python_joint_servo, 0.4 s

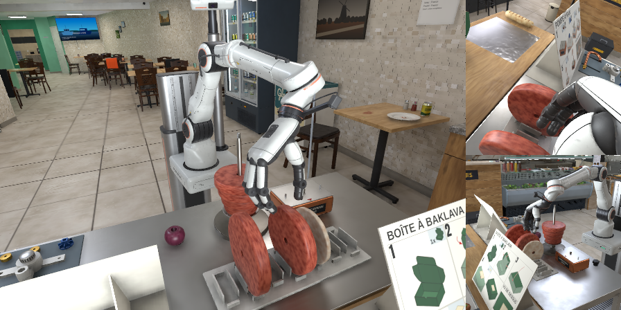R joints -7 24 77 -60 87 89, 733 -35 202, 27 10 -96, -4 -99 -11, 58, tips 21 27 176, 30 106 178, 6 106 178, -18 106 172, -39 109 155. Torso joints 468. Camera 1181 -394 571, -82 41 -40, 46 88 -4
arm.servo_j([-0.125, 0.426, 1.342, -1.043, 1.522, 1.545])
arm.gripper.move(0.058)
arm.move_thumb(0.021, 0.027, 0.176)
arm.move_index(0.030, 0.106, 0.178)
arm.move_middle(0.006, 0.106, 0.178)
arm.move_ring(-0.018, 0.106, 0.172)
arm.move_little(-0.039, 0.109, 0.155)
torso.move(0.468)

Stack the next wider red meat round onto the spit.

arm.servo_j([-0.124, 0.471, 1.380, -1.024, 1.431, 1.621])
arm.move_little(-0.039, 0.110, 0.155)
